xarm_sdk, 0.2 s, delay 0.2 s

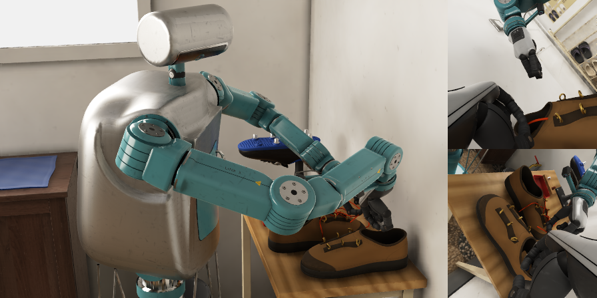R 553 36 145, 39 -12 -91, -45 84 -30, 4, tips 18 33 107, 18 61 108, 6 43 74. L 503 181 114, 36 -37 -86, -69 52 -51, 0, tips 18 -40 107, 19 -51 108, 7 -45 63. Base. Camera 469 -1337 817, -20 92 -32, 98 21 -2
right.set_servo_cartesian([553.3, 36.1, 145.1, -161.8, 16.0, -146.7])
right.set_gripper_position(37)
right.move_thumb(17.6, 33.1, 106.8)
right.move_index(18.0, 61.0, 107.7)
right.move_middle(6.3, 43.5, 74.2)
left.set_servo_cartesian([502.7, 180.9, 114.4, -149.2, -4.1, -129.5])
left.set_gripper_position(0)
left.move_thumb(17.8, -39.5, 106.7)
left.move_index(19.4, -51.4, 107.7)
left.move_middle(6.7, -45.2, 62.5)
base.move(0.0, 0.0, 0.0)

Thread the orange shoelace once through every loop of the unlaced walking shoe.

right.set_servo_cartesian([569.4, 65.5, 126.5, -155.9, 16.3, -132.2])
right.set_gripper_position(41)
right.move_thumb(17.7, 33.0, 106.8)
right.move_index(17.5, 60.4, 108.1)
right.move_middle(6.3, 43.7, 74.3)
left.set_servo_cartesian([506.8, 175.5, 96.8, -147.7, -4.1, -128.8])
left.set_gripper_position(3)
left.move_thumb(18.5, -45.7, 103.3)
left.move_index(20.1, -46.2, 105.2)
left.move_middle(6.8, -44.7, 62.9)
